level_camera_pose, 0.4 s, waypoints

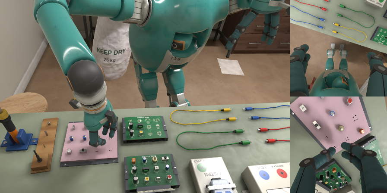R -85 480 342, 8 99 10, 38 -12 92, 12, tips 0 -15 146, 12 14 147, -12 14 146. L 326 250 536, 0 100 0, -93 0 -37, 126, tips 0 75 145, 12 -74 147, -12 -74 147. Camera 547, 4 68 74, 100 -7 0
R479620335508599510538488592012t500500500i500500500m500500500 L582563384500600500407500463126t500500500i500500500m500500500

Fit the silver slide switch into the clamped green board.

R464624330500600507542494591011t500501499
